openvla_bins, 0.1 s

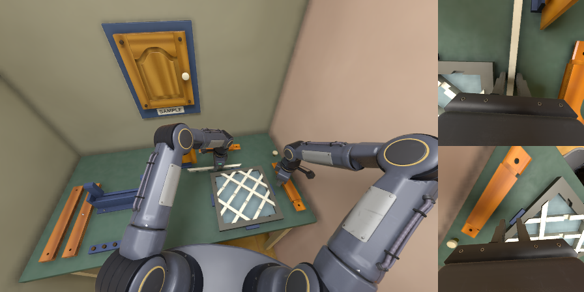R 293 170 777, 0 68 74, -57 61 -56, 23. L -22 119 911, -21 68 71, -12 -73 67, 23. Base. Camera 769, 0 -68 -74

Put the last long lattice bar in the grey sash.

128 128 128 128 128 128 54 128 128 128 128 128 128 0 128 128 128
